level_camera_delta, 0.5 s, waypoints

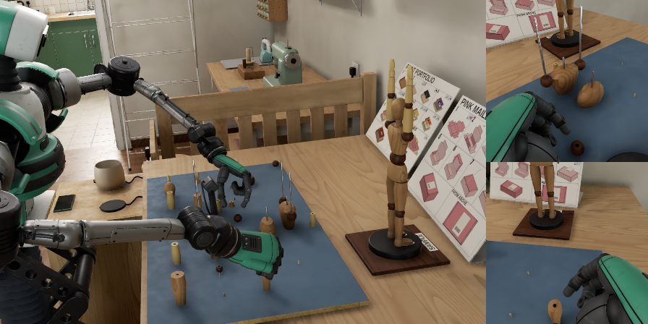R -5 589 961, 0 82 58, 100 1 -1, 22, tips 15 21 125, 15 73 126, 6 44 74, -10 40 66, -21 39 60. L -67 620 1317, -10 84 -53, -98 0 18, 22, tips 15 -21 124, 15 -73 125, 7 -43 74, -10 -40 66, -22 -39 60. Base. Camera 679, -3 36 93, 100 7 0

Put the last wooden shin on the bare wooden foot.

R504506506500500500499t500500500i501500500m500500500r500500500l500499501 L500500501500500500499t500500500i500500500m500500500r500500500l500500500 B500500500
